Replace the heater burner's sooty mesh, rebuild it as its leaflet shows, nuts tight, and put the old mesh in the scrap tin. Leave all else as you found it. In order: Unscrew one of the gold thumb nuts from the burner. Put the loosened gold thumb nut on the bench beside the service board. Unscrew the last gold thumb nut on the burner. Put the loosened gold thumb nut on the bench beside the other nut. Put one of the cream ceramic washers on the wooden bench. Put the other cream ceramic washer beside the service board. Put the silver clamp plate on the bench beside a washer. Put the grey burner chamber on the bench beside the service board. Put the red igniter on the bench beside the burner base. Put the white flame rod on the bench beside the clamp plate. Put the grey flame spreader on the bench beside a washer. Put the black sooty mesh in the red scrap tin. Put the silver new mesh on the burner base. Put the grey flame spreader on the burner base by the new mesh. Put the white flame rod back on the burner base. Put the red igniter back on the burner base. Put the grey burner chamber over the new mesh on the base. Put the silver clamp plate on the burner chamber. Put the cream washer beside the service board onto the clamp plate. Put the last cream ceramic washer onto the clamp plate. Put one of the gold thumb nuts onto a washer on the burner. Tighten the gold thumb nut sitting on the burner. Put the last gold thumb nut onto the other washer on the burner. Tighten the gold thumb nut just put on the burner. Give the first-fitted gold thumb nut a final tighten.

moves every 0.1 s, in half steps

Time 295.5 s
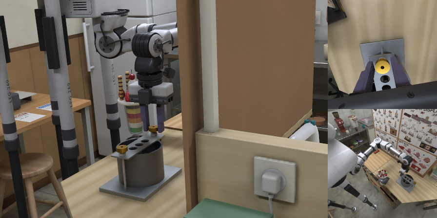C517 R492609552500600499587500450033e538552629

R500500500502608500500
R500500500502608500500
R498500500500608502500
R500500500500608502500
R500500500500608500500e502516500
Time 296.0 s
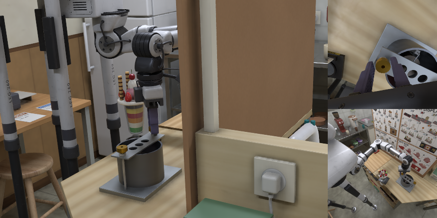C517 R492609552499600500508500400033e538555629

R500500500500608500500
R498500500502608500500
R500500500502608500500
R500500500500600500467
R502500500500566500500
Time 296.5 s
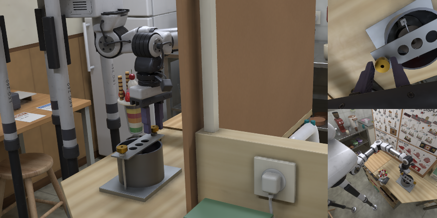C517 R492609552499600500423499436033e538558628

R500500500500528500500
R500500500
hold
R500500500500500498500
hold
